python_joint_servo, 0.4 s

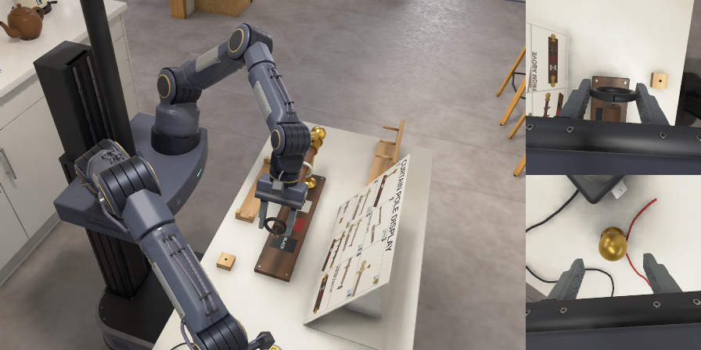R joints 27 47 -14 54 -6 68 -89, 522 -549 108, 0 1 -100, 82 -57 0, 74. L joints -28 59 20 62 -20 63 -42, 501 -186 205, 0 -33 -94, -100 1 0, 55. Torso joints 578. Base. Camera 679 -859 1022, -22 70 -68, 94 33 3
right.servo_j([0.477, 0.812, -0.238, 0.948, -0.113, 1.190, -1.552])
right.gripper.move(0.074)
left.servo_j([-0.493, 1.024, 0.350, 1.079, -0.344, 1.101, -0.734])
left.gripper.move(0.055)
torso.move(0.578)
base.move(0.000, 0.000, 0.000)

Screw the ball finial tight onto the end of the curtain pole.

right.servo_j([0.475, 0.813, -0.239, 0.953, -0.116, 1.181, -1.549])
left.servo_j([-0.469, 1.060, 0.337, 1.156, -0.359, 0.986, -0.741])
left.gripper.move(0.052)
